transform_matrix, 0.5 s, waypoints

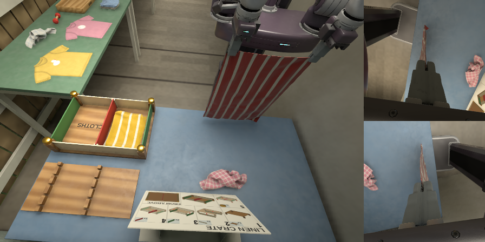R 299 -151 1297, -11 -2 -99, -99 -13 12, 2. L 258 143 1296, -10 -2 -100, 99 13 -10, 2. Base. Camera 864 -254 1644, -55 -5 -83, -18 98 6
right matrix: 0.128 -0.985 -0.113 0.299 -0.992 -0.127 -0.022 -0.151 0.007 0.115 -0.993 1.297; gripper: 0.002
left matrix: -0.128 0.987 -0.098 0.258 0.992 0.127 -0.016 0.143 -0.003 -0.099 -0.995 1.296; gripper: 0.002
base: 0.000 0.000 0.000

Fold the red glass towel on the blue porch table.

right matrix: 0.126 -0.992 -0.016 0.350 -0.992 -0.126 -0.006 -0.145 0.004 0.017 -1.000 1.253; gripper: 0.000
left matrix: -0.135 0.991 -0.008 0.309 0.991 0.135 -0.004 0.151 -0.003 -0.008 -1.000 1.252; gripper: 0.006
base: 0.000 -0.001 0.000
